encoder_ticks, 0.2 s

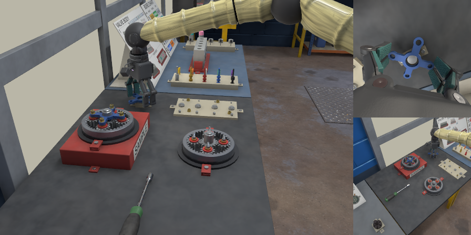R joints 111 35 44 58 -57 -73 -48, 955 -451 28, 1 -1 -100, 85 -52 1, 99. Torso joints 560. Base. Camera 456 475 509, 32 -82 -47, -93 -36 0
3312,2452,2549,2707,1398,1221,1503,99,560,0,0,2048

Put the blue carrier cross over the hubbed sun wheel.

3345,2464,2543,2753,1394,1217,1501,89,560,0,0,2048
